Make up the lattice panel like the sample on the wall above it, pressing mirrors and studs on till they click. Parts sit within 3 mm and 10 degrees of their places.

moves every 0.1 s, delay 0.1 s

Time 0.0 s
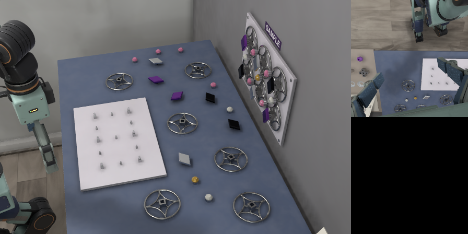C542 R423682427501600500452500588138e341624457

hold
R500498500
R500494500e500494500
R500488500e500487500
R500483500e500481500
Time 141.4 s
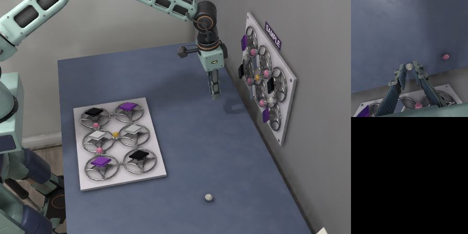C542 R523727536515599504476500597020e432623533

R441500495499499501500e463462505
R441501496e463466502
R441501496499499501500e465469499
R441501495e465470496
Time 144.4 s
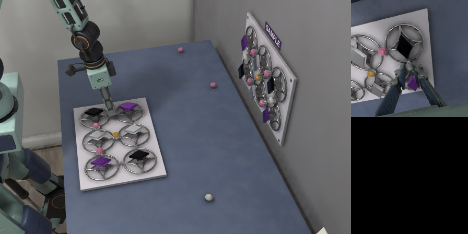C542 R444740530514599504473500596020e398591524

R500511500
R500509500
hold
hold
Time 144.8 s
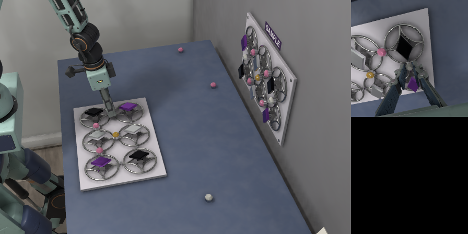C542 R444741530515599505473500596020e399591524

R500503500
R500499500
hold
R500498500
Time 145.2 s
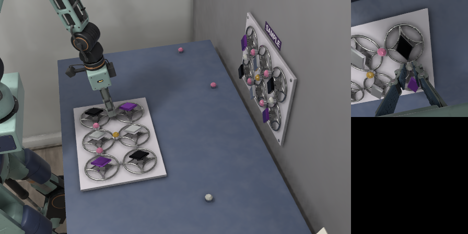C542 R444741530514599504473500596020e398591524

hold
hold
R500500500
hold
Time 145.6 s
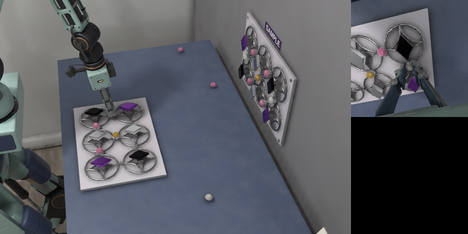C542 R444741530514599504473500596020e398591524

hold
hold
R500500500500500500510
hold
hold
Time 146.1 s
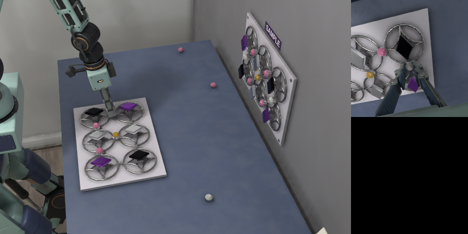C542 R444741530514599504473500596028e398591524

hold
R499499500
R500489500
R502476501500500500506
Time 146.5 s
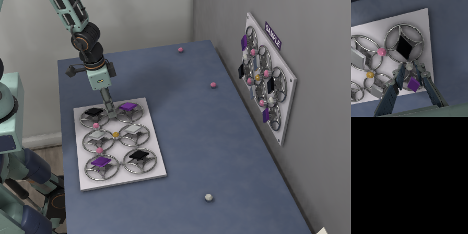C542 R444740530514599504473500596030e396591524

R515473507
R533479515
R549489523499501500500
R556497526
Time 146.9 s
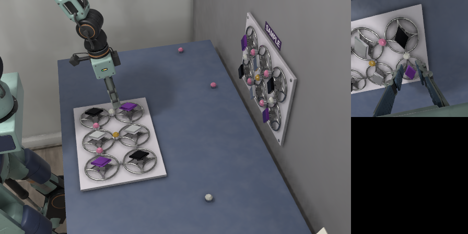C542 R453730535514599504473500596036e393591529

R557500527500501500500e526527529
R557500527e527529526
R559500528501501499500
R558501528501501499500
